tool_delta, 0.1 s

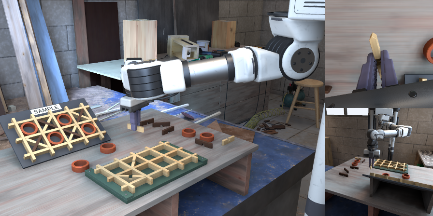R -96 451 1167, 0 100 1, -55 1 -83, 8. Base. Camera 515, 0 31 95, 100 -1 0

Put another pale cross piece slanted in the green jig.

R545512498500500481492 B500500500
